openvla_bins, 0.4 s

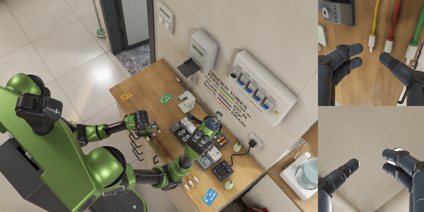R 140 68 864, -22 -4 -97, -59 80 10, 34, tips 0 -26 145, 12 25 147, -12 25 147. L -33 142 1729, 46 11 88, -67 70 27, 24, tips 0 21 145, 12 -20 147, -12 -20 147. Base. Camera 2511, -1 -49 -87

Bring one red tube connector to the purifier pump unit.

156 120 140 92 87 136 68 128 128 128 128 128 128 128 128 128 128 131 132 126 125 129 50 128 128 128 128 128 128 128 128 128 128 128 128
